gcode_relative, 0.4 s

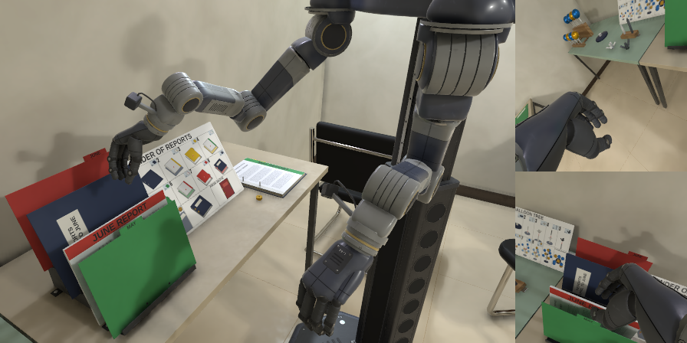R 640 -111 353, 32 27 -91, 64 -77 0, 22, tips 15 29 125, 21 65 125, 4 65 125, -12 66 122, -28 68 109. L 349 300 244, 0 0 -100, -97 -25 0, 20, tips 15 -29 124, 21 -64 126, 4 -64 125, -12 -65 122, -28 -67 109. Base. Camera 586 668 739, -29 -84 -47, -94 33 -1

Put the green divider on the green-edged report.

T1 G91 G1 X0.9 Y3.4 Z-0.2 A0.0 B0.0 C0.0 S21.2
T2 G91 G1 X0.8 Y3.0 Z-1.2 A-0.1 B0.1 C0.0 S19.4
M100 (base) 0.2 0.5 0.0
